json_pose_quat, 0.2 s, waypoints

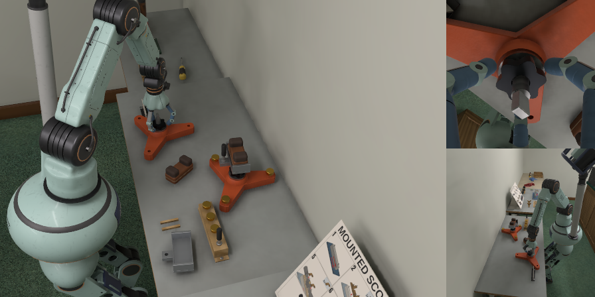R 271 349 78, 0 0 -100, 37 -93 0, 61, tips 0 -39 146, 34 19 146, -33 20 146. Base. Camera 97 -1091 1237, 21 71 -67, 96 -28 1
{"arm": {"position": [0.271, 0.349, 0.078], "rotation": [0.002, -0.982, -0.187, 0.000], "gripper": 0.061, "thumb": [0.000, -0.039, 0.146], "index": [0.034, 0.019, 0.146], "middle": [-0.033, 0.020, 0.146]}, "base": [0.000, 0.000, 0.000]}

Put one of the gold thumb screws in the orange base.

{"arm": {"position": [0.271, 0.349, 0.088], "gripper": 0.062, "index": [0.034, 0.020, 0.146], "middle": [-0.034, 0.019, 0.146]}}
